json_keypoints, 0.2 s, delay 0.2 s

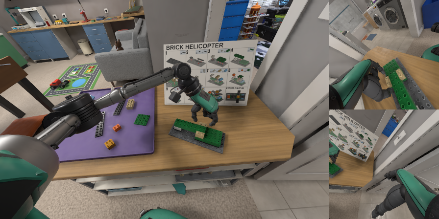R 390 -303 357, 0 0 -100, 100 -1 0, 96, tips 15 -12 123, 21 106 124, 4 106 125, -13 107 122, -28 104 102. L 508 25 70, 0 0 -100, 7 100 0, 29, tips 15 -18 124, 16 -79 125, 6 -44 71, -10 -40 62, -21 -40 56. Base. Camera 180 32 460, 63 30 -71, 36 -93 -8
{"right": {"points": [390.5, -303.4, 476.9, 332.1, -302.3, 357.1, 448.1, -303.6, 356.7], "thumb": [15.0, -12.0, 123.1], "index": [21.1, 105.7, 124.2], "middle": [4.0, 106.3, 125.3], "ring": [-12.5, 106.7, 121.6], "little": [-28.2, 104.4, 102.2]}, "left": {"points": [508.4, 25.2, 189.9, 509.6, 49.7, 70.0, 506.2, 1.2, 69.9], "thumb": [15.5, -17.6, 123.9], "index": [15.7, -78.7, 125.1], "middle": [6.2, -43.9, 70.6], "ring": [-10.1, -40.2, 61.5], "little": [-21.4, -39.8, 55.8]}, "base": [0.0, 0.0, 0.000]}

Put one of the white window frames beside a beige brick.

{"right": {"points": [390.5, -303.3, 476.9, 332.1, -302.1, 357.1, 448.1, -303.5, 356.7]}, "left": {"points": [521.2, 85.4, 210.4, 516.7, 109.6, 90.5, 524.8, 61.6, 90.4], "thumb": [15.5, -16.7, 123.9], "index": [14.4, -76.9, 125.1], "middle": [6.2, -43.9, 74.6], "ring": [-10.0, -40.0, 65.4], "little": [-21.4, -38.8, 59.8]}, "base": [0.0, -0.1, 0.000]}
